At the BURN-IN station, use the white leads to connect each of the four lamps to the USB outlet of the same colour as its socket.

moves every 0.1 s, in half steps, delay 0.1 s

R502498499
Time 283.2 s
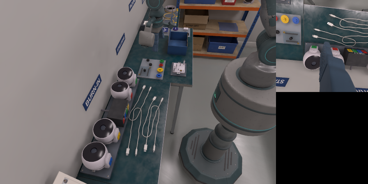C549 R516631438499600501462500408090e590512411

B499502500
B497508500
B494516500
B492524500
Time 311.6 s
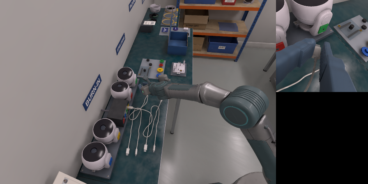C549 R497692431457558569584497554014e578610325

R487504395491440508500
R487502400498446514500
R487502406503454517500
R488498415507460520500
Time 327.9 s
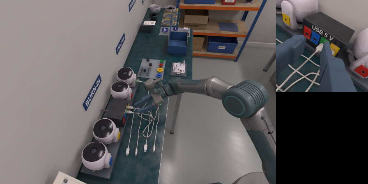C549 R486691387411538474472499596033e586616337

R492498376501464504500
R493496375500464504500
R493496376501464505500
R492500378501464506500
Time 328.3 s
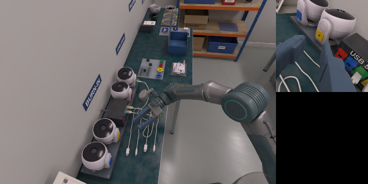C549 R484691360420536452448496585033e583612331

R492508380497466503500
R492524397494470503500
R493546434493480501500
R495556471493488498500
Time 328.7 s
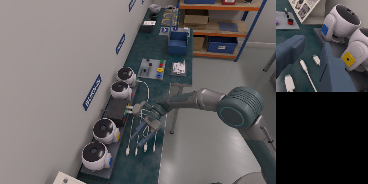C549 R482695337432533435430496572033e577612326

R498546488495494497500
R499528493497498497500
R500510494
hold
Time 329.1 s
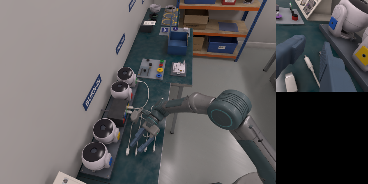C549 R482704335435532431428500569033e572619329

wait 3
R500498500
hold
R500498500
hold
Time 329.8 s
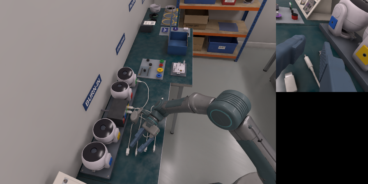C549 R481705335435533431428500569033e571619329

hold
R503514491500500500496
R506530486
R503534489
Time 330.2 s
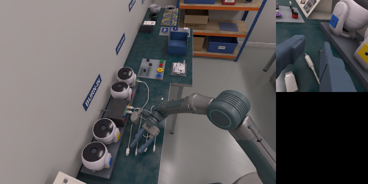C549 R482707335435533431428500569033e571620330

R500528494
R500522497
R501514499
R503508497
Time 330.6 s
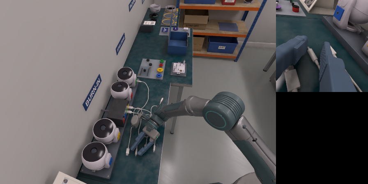C549 R482713334435532431428500569029e569623331

R503504497
hold
hold
R503502497500500500471
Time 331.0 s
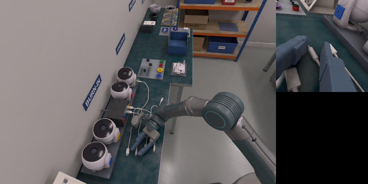C549 R482714334435532431428500569029e569624332

hold
hold
hold
R500502497
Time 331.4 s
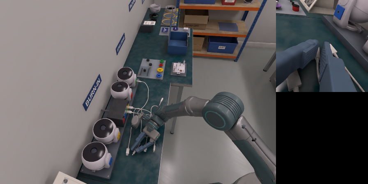C549 R482714334434532431428500569008e569624332

hold
hold
R500478497503500500500
R500450497507502504500
R501414501508510509500
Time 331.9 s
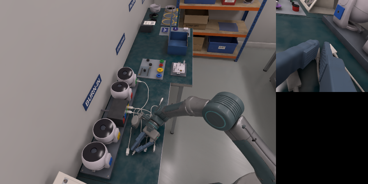C549 R482712334435532432428500569007e569623331

R501398514508520509500
R507418551506534505500
R512454590502544503500
R515482613497548502500
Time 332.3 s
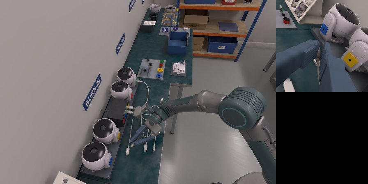C549 R482694339423532444439492579007e578609324

R515496617497552500500
R518498617499554499500
R520498617497552498500
R520498620497552498500
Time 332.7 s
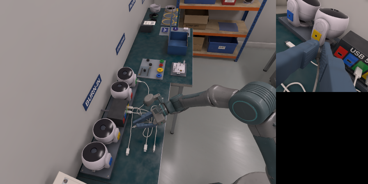C549 R486692364408531476472493596007e585606326

R520500620496550498500
R523500620496548499500
R523500621498546500500
R523498620498544500500
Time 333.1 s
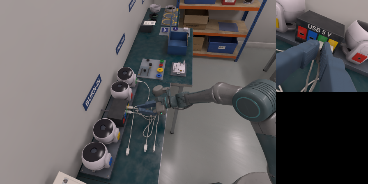C549 R490693391406531509508497600007e589606329

R520502615498538500500
R504514593498528500500
R487530564498518501500
R478532534
